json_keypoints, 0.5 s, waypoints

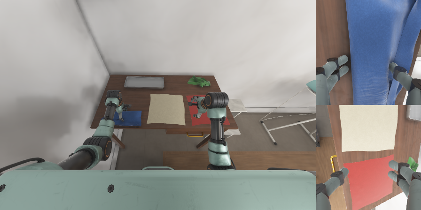R 502 -222 991, 42 5 -91, 91 0 42, 80, tips 0 -49 146, 12 48 147, -12 48 147. L 546 286 821, 0 0 -100, -100 0 0, 81, tips 0 50 146, 12 -48 147, -12 -48 147. Base. Head 0 55. Camera 126 24 1560, 57 -1 -82, 0 -100 2
{"right": {"points": [451.8, -227.5, 1099.6, 457.1, -222.2, 969.9, 547.4, -222.0, 1011.8], "thumb": [0.0, -48.7, 145.7], "index": [11.5, 47.9, 146.8], "middle": [-11.5, 47.9, 146.7]}, "left": {"points": [546.5, 285.9, 941.0, 495.6, 285.7, 821.2, 596.6, 285.7, 820.9], "thumb": [0.0, 49.8, 145.7], "index": [11.5, -48.4, 146.8], "middle": [-11.5, -48.3, 146.8]}, "base": [0.0, 0.0, 0.000], "head": [0.001, 0.959]}

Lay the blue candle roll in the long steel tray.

{"right": {"points": [451.9, -227.6, 1099.6, 457.1, -222.2, 969.8, 547.6, -221.9, 1011.8], "index": [11.5, 48.3, 146.8], "middle": [-11.5, 48.3, 146.7]}, "left": {"points": [546.2, 285.6, 937.7, 496.8, 285.2, 817.8, 595.5, 286.0, 817.7], "thumb": [0.0, 47.1, 145.7], "index": [11.5, -47.4, 146.8], "middle": [-11.5, -47.4, 146.8]}, "base": [0.0, -0.3, 0.000], "head": [0.016, 0.957]}
